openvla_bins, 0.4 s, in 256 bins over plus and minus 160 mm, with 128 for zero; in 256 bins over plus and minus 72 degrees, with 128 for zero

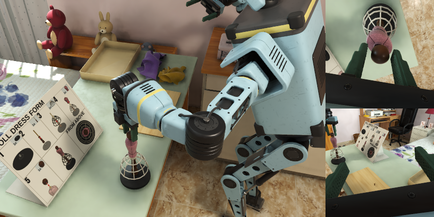R 156 -447 1481, -81 44 -38, -58 -70 41, 110. L -112 87 1114, 1 75 66, 62 51 -59, 40. Base. Camera 1040, -2 -75 -66

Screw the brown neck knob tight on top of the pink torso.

128 128 128 128 128 128 255 128 128 128 127 68 74 92 128 128 128
